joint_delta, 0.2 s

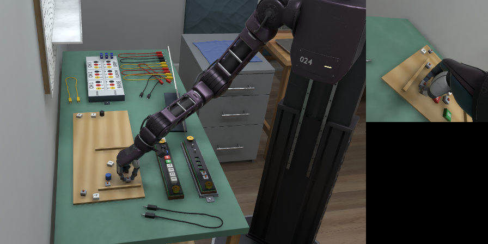R joints 2 28 2 76 5 -49 41, 440 -414 25, 1 0 -100, 78 -63 0, 6, tips 13 25 105, 13 52 106, 6 36 62, -8 34 55, -18 33 50. Torso joints 781. Base. Camera 1223 226 896, -73 -42 -54, -54 84 7

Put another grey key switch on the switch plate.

R500500500500500500500494t500504500i501495500m500501500l500500500 B500500500
